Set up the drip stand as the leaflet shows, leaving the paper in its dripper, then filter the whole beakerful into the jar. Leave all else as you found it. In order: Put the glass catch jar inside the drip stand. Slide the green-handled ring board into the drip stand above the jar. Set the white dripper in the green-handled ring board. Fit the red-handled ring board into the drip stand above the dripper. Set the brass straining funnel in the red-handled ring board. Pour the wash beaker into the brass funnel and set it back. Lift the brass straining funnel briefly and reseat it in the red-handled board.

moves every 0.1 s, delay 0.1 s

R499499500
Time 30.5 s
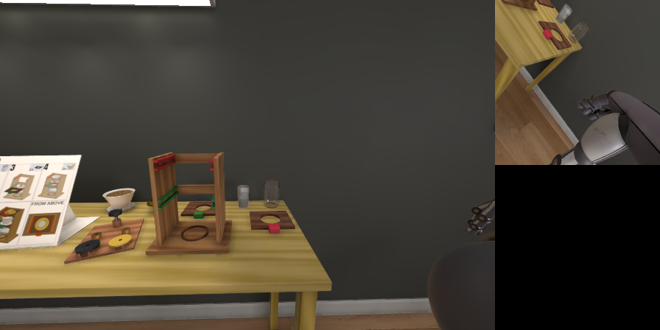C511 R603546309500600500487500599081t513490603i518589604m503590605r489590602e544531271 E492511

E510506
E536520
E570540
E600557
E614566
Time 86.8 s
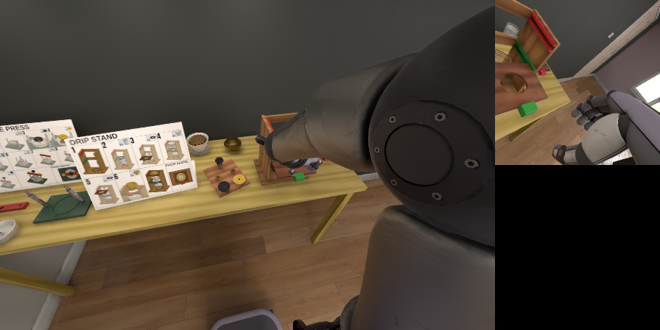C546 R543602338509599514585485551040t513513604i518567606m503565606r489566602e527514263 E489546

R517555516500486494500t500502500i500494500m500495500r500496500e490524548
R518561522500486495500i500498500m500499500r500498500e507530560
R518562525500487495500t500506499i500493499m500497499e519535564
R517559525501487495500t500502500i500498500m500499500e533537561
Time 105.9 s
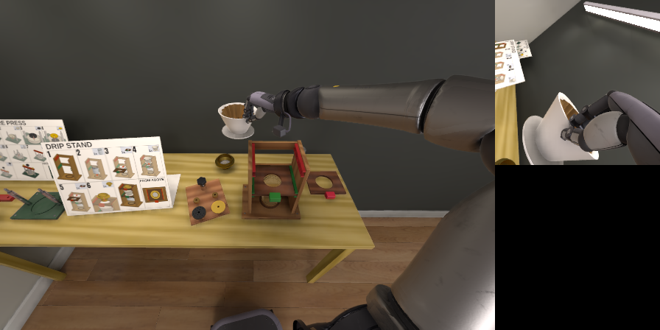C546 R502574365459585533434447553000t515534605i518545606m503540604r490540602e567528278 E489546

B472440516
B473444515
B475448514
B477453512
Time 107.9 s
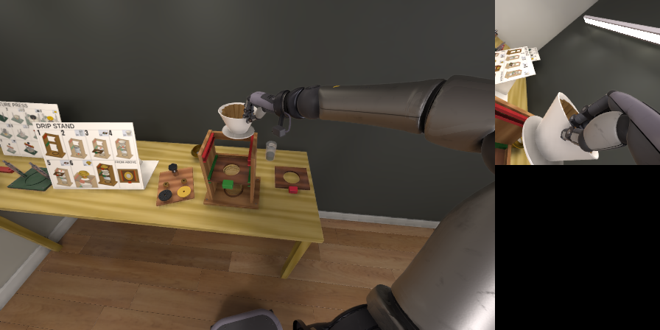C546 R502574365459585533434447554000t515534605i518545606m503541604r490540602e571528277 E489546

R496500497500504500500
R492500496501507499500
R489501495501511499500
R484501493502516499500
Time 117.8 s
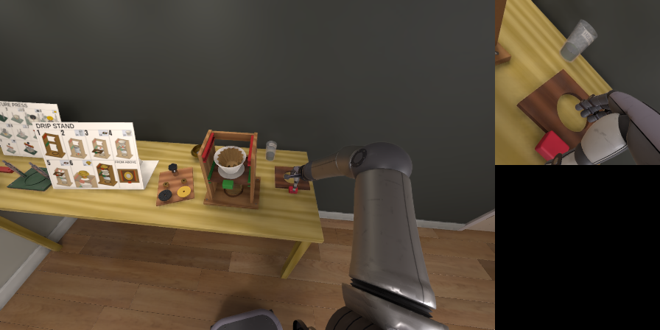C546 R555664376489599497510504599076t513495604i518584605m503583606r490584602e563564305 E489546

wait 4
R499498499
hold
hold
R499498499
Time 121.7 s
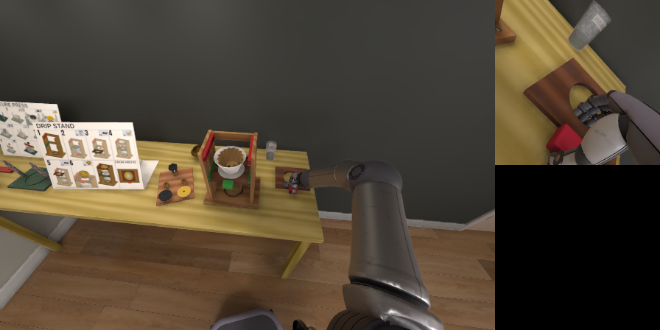C546 R556675377490599498510504599055t513503605i518571605m503572605r489574602e567575305 E489546

Rm500495500
Rt501508500i500496500m500499500r500499500
Rt502524498i500487499m500495499r500497500
Rt503539492i499479497m500491498r500495500
Rt503540490i499478496m500488497r500494500
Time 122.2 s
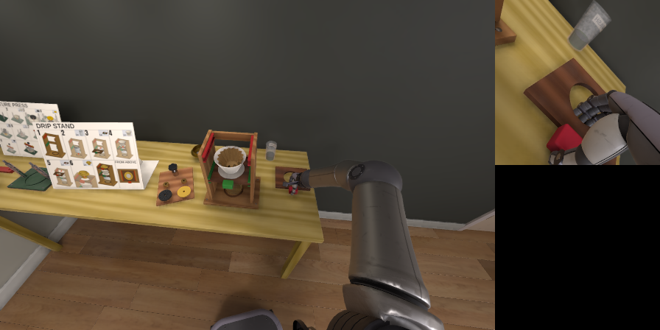C546 R556675377490599497510504599051t513506605i518570605m503569605r490573602e567575305 E489546

R499498499t503540489i500476495m500486497r500494500
R500495499i500475495m500485497r500494500
R500490499
R498483498t502540489
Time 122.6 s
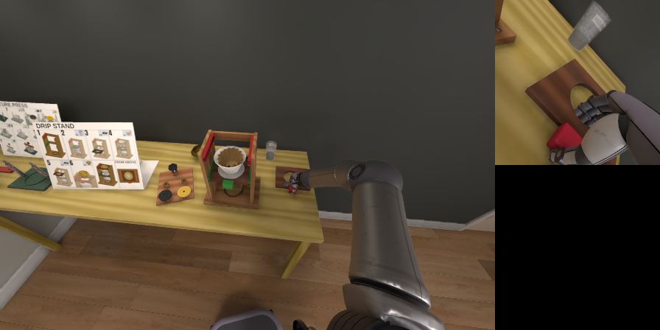C546 R556675377489599497510504599050t514507605i517570605m503569605r490572602e567575305 E489546

R496476496
R493468491e507472493
R490461486t500540488r500495499
R487455481
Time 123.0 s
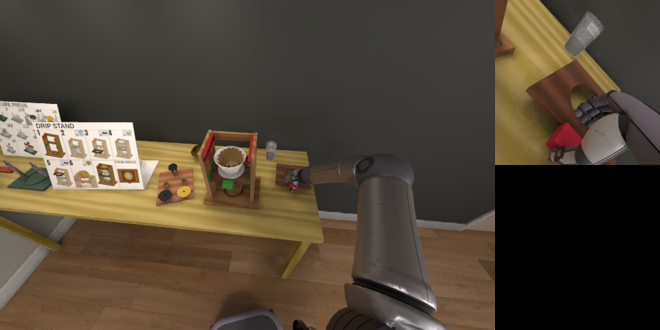C546 R555667375489599497510504599050t514507605i516570605m503568605r490571602e568569304 E489546

R484451476500501500500
R483448472
R483446469500501500500
R484444469500501500500
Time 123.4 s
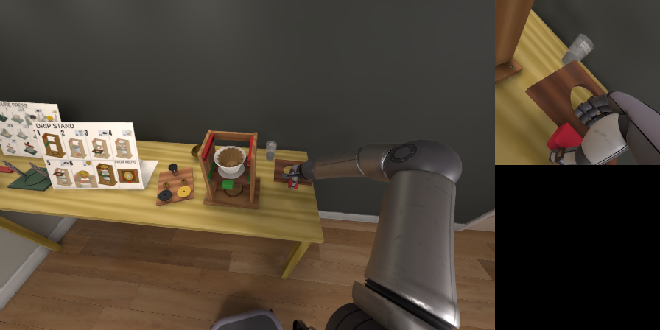C546 R550652368489599497511504599050t513507605i516570605m503568605r490571602e573557298 E489546

R485444469500502500500e507456468
R487443469e503456467
R488443469500502500500t499540489e501458464
R488443469
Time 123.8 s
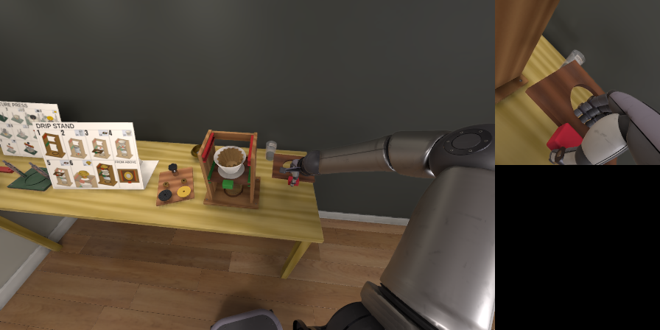C546 R546637360489599498512504599050t513507605i516570605m503568605r490571602e576543288 E489546

R487444469500502500500
R485445468
R482446468500502500500
R478450468e503480463
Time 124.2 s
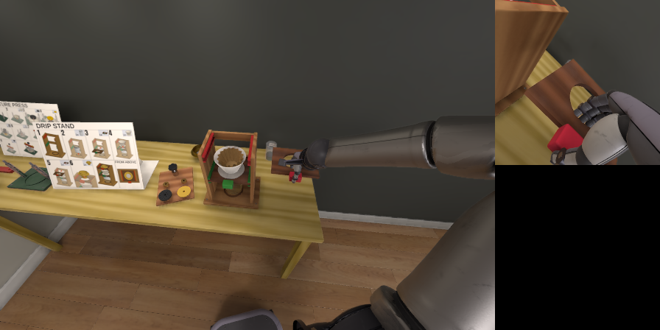C546 R542619351489599498514503599050t511507604i516570605m503568605r490572602e576531276 E489546

R475456470500502499500e525505475
R472461471e537524487
R468464470500502500500e535529497
R463467469500502500500e520520504
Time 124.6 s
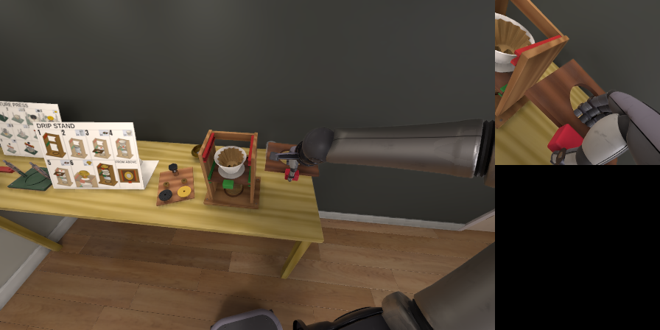C546 R534603340489599498516504599050t511507604i516570605m503568605r490572602e582529267 E489546

R456472468500503500500e504510511
R450478467e492504518
R447486469500502500500e483500525
R445493470500502500500e472492526
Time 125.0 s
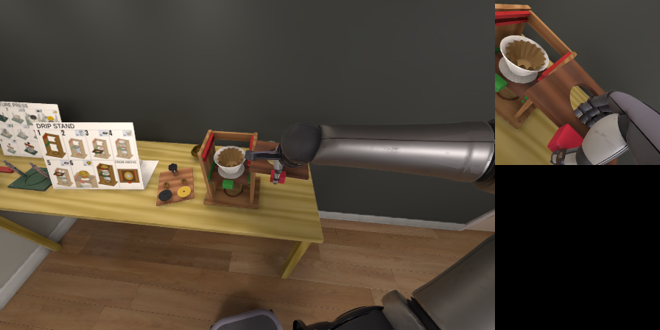C546 R522596331489599498519504598050t511507604i516570605m503568605r490572602e585534269 E489546

R444500472500502500500e460483524
R443506472500502500500e450478520
R442512474e444477517
R443517475500502500500e440481516
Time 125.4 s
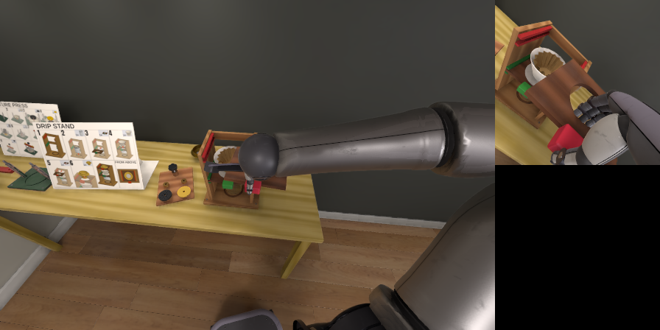C546 R502595321490599499522504598050t511507604i516570605m503568605r490572602e574530277 E489546

R444521478e437486516
R447524480500502501500t503540489i501476495m501486496e437492515
R453524485e443497514
R461522490e452502512
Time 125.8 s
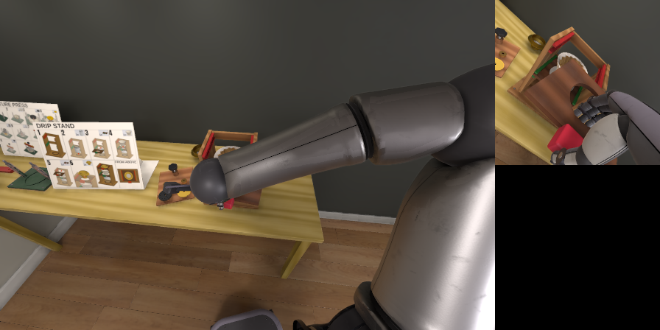C546 R487601315490599499523504597050t511507604i517570605m503568605r490572602e554524282 E489546

R471517496501501500500
R480513500
R488507503
R494503504
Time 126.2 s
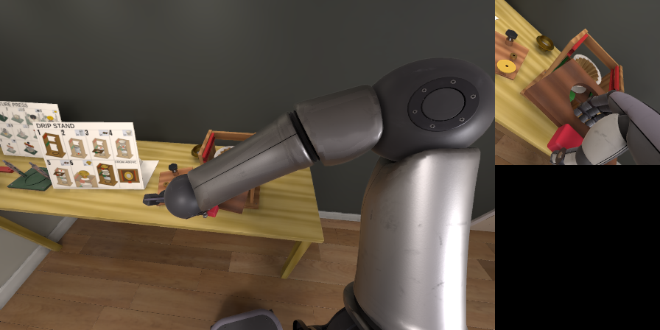C546 R477607313489599499525503597050t512507604i517570605m503568605r490572602e541525286 E489546

hold
R500499502
hold
hold
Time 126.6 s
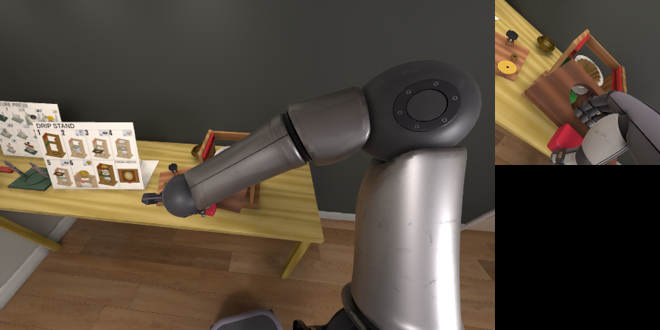C546 R475608314489599499525503597050t512507604i517570605m503568605r490572602e539526286 E489546

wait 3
R500499501
R500499504
R501500509
R501500512501499500500
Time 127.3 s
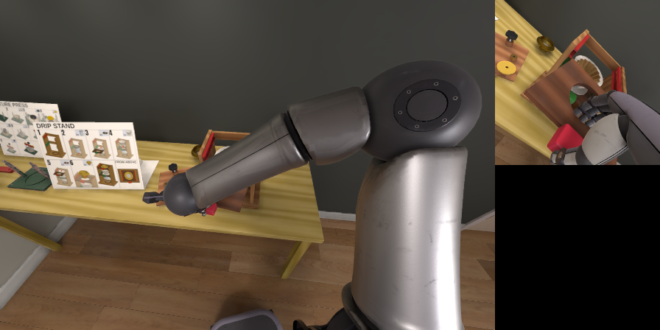C546 R475608315489599499525503597050t512507604i517570605m503568605r490572602e539526286 E489546

R501500514
R501500514
R501500514
R501499513501500500500
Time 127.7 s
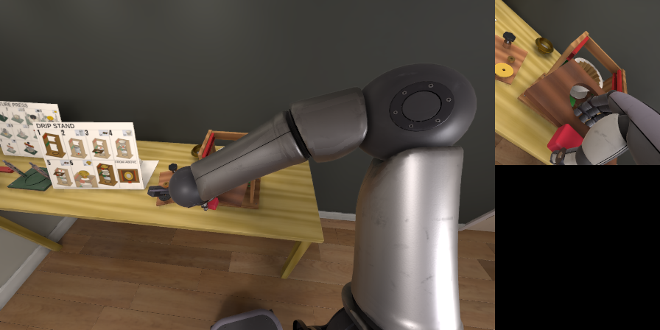C546 R476609319489599500524503597050t512507604i517570605m503568605r490572602e540527287 E489546

R498499512
R496499509501499500500t504540489r499494500
R494499508501498500500
R494499507
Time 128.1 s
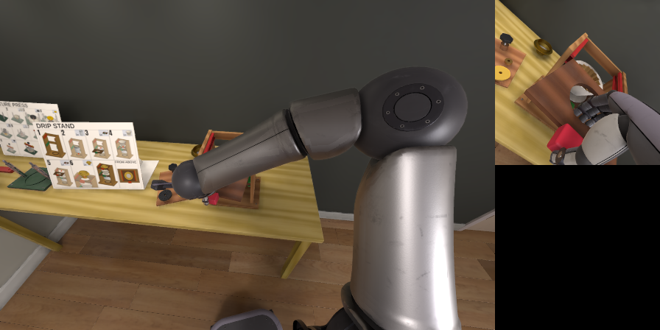C546 R475609323489599500524502597050t513507605i517570605m503568605r490571602e540528288 E489546

R497499507500497500500e504505505
R502499508500496500500
R506499509500495500500
R509499510501494500500t501541488r499495500
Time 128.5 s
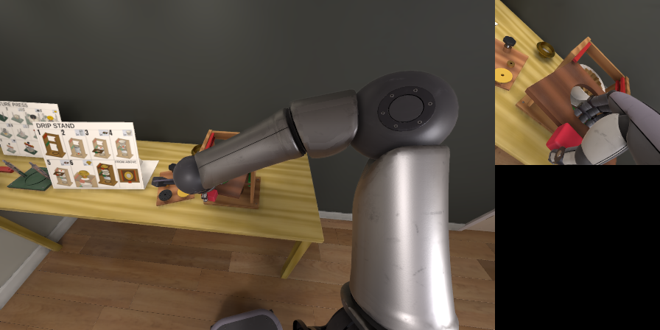C546 R475609326489599500520503598050t514507605i517570605m503568605r490571602e541529290 E489546

R511499511501494500500
R511499512501494500500
R510498511500495500500
R508499509500496500500
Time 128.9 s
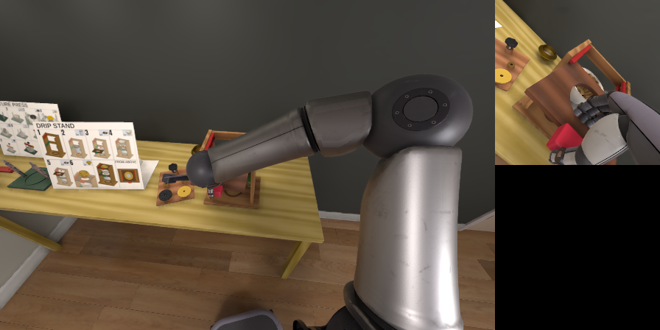C546 R478609330489599499513502599050t513507605i517570605m503568605r489571602e545530291 E489546

hold
hold
hold
hold
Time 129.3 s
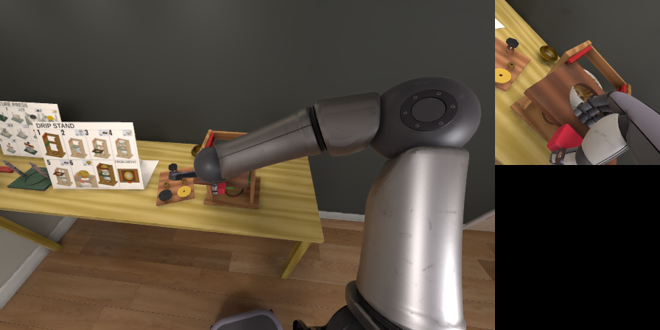C546 R480609332489599499510502599050t512506604i517570605m503568605r489572602e548531291 E489546

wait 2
R501498503
R501498508
R502499517
R503499526
R504499533e502511510
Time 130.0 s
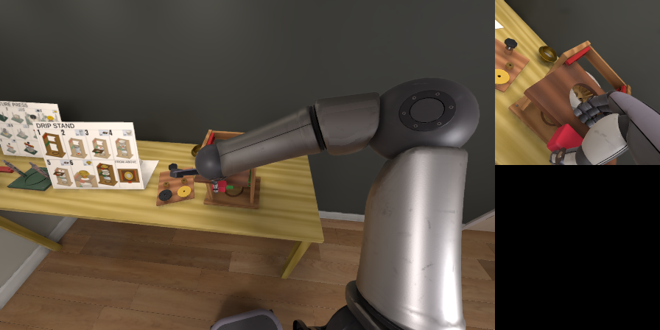C546 R480608333489599499510502599050t512506604i517570605m503568605r489572602e548531291 E489546

R504499536
R504499538
R504499537501500500500
R504499534
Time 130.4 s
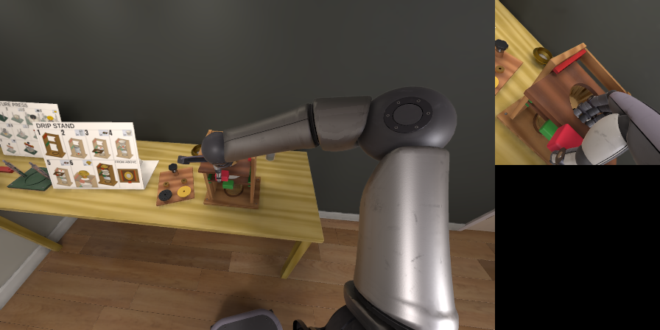C546 R481609345489599498510503599050t512506604i517570605m503568605r489572602e548535294 E489546

R503499529
R502499522
R501498516
R501498510
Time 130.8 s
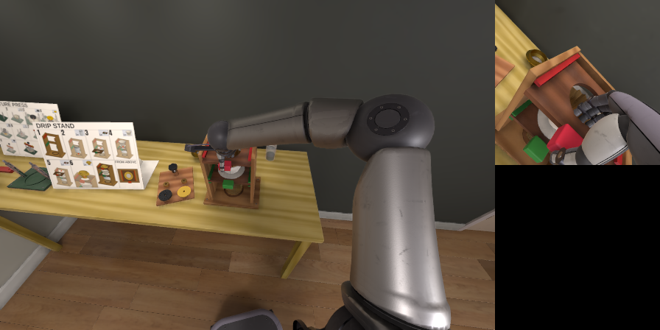C546 R482609355489599499510502599050t512506604i517570605m503568605r489572602e547538297 E489546

R501498506
hold
hold
hold
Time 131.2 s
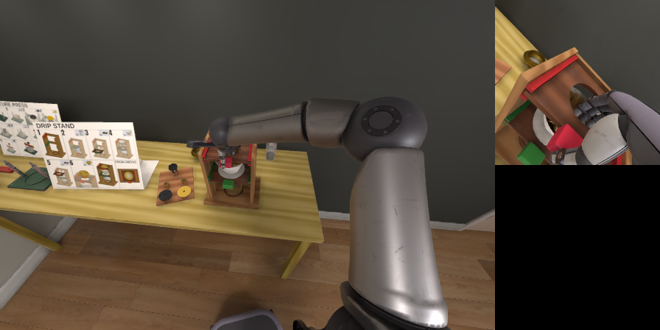C546 R483609358489599499510502599050t512506604i517569605m503568605r489571602e547539298 E489546

R500499501500500500500t501532494i500483498m500490498r500496500
Rt500511500i500494500m500497500r500499500
Rt500499500i500501500m500501500r500501500
Rt500498500i500502500m500502500r500503500
Rt500498500i500504500m500504500r500504500
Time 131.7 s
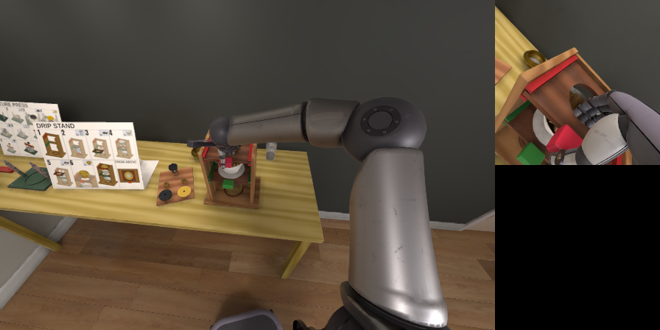C546 R483609358489599498510503599052t512504605i517569605m503568605r490571602e547539298 E489546

R499499499t500498500i500505500m500505500r500505500
Rt500491499i500512500m500512500r500511500
Ri500509500
Rt500496500r500505500
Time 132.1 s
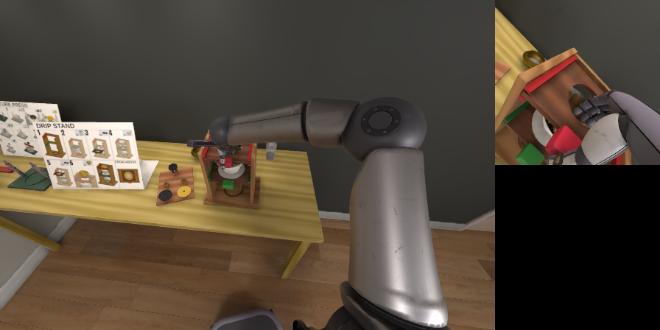C546 R483609359489599499510502599060t512501604i517574605m503572605r490576602e547539298 E489546

Rr500500499
Rt500503501
R500498499r500499500
R500496498
R500490498e503499499
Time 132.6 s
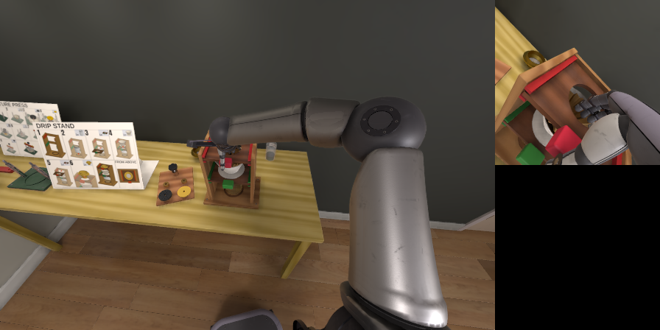C546 R483609358489599499510502599073t512496605i517582605m503582605r490582602e547539298 E489546

R500484498e504497498
R502475499e506495496
R505468501t501495500i500505500m500505500r500505500e508493494
R508465503t501488496i500512496m500513497r500513497
